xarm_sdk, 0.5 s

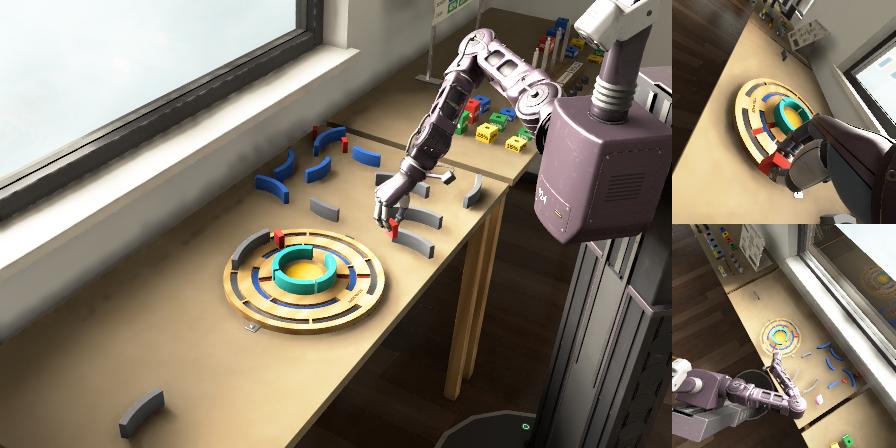R 326 -272 904, 0 0 -100, 97 26 0, 9, tips 12 27 104, 19 48 105, 6 49 105, -8 35 48, -17 32 45. Base. Camera 798 1035 1847, -21 -80 -56, -97 23 3
arm.set_servo_cartesian([326.5, -272.3, 904.4, 180.0, 0.1, 105.1])
arm.set_gripper_position(97)
arm.move_thumb(12.5, 26.7, 104.3)
arm.move_index(19.4, 48.0, 105.4)
arm.move_middle(5.9, 49.0, 104.9)
arm.move_ring(-7.9, 34.7, 48.0)
arm.move_little(-17.0, 32.0, 45.4)
base.move(0.0, 0.0, 0.0)

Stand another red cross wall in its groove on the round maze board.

arm.set_servo_cartesian([393.9, -225.8, 907.0, 180.2, 0.1, 126.4])
arm.set_gripper_position(0)
arm.move_thumb(14.2, 41.0, 99.8)
arm.move_index(18.9, 41.0, 102.7)
arm.move_middle(5.1, 43.0, 102.3)
arm.move_ring(-8.1, 34.4, 48.2)
arm.move_little(-16.5, 32.0, 45.7)
base.move(-0.2, -0.1, 0.0)
